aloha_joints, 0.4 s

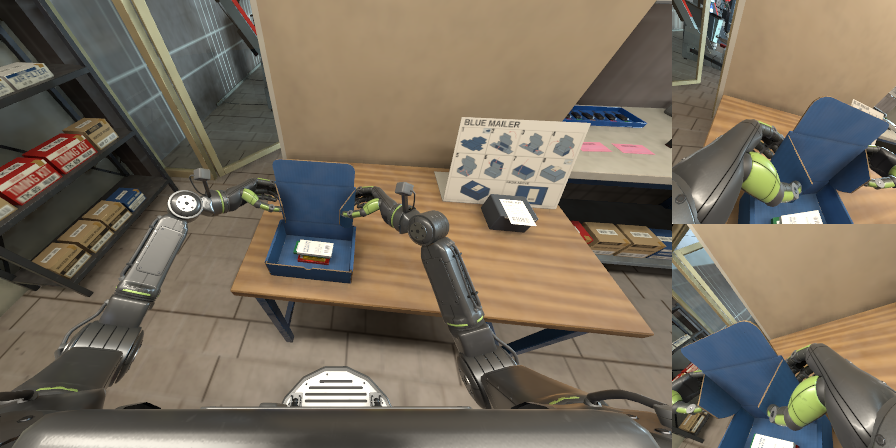R joints 17 13 -16 109 39 -53 56, 533 -34 187, 17 89 -43, 98 -19 -1, 48, tips 15 15 124, 21 78 126, 4 79 125, -13 79 121, -27 81 109. L joints 27 35 -16 89 88 -53 24, 555 160 184, -3 -90 -44, -100 4 0, 49, tips 16 -14 125, 21 -78 125, 4 -78 126, -12 -79 122, -28 -81 109. Torso joints 459. Base. Head 0 50. Camera 100 1 624, 64 0 -77, 0 -100 0
[0.464, 0.611, -0.280, 1.558, 1.527, -0.923, 0.427, 0.51, 0.016, -0.014, 0.125, 0.021, -0.078, 0.125, 0.004, -0.078, 0.126, -0.012, -0.079, 0.122, -0.028, -0.081, 0.109, 0.296, 0.226, -0.276, 1.898, 0.687, -0.933, 0.978, 0.50, 0.015, 0.015, 0.124, 0.021, 0.078, 0.126, 0.004, 0.079, 0.125, -0.013, 0.079, 0.121, -0.027, 0.081, 0.109, 0.459, 0.000, 0.000, 0.000, 0.000, 0.872]

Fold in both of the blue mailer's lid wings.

[0.472, 0.593, -0.301, 1.570, 1.492, -0.905, 0.458, 0.38, 0.015, -0.019, 0.125, 0.021, -0.070, 0.125, 0.004, -0.070, 0.126, -0.012, -0.071, 0.122, -0.028, -0.074, 0.109, 0.321, 0.225, -0.320, 1.876, 0.657, -0.909, 1.015, 0.42, 0.015, 0.016, 0.124, 0.022, 0.075, 0.126, 0.004, 0.071, 0.125, -0.013, 0.071, 0.122, -0.027, 0.074, 0.109, 0.459, 0.000, 0.000, 0.000, 0.000, 0.872]
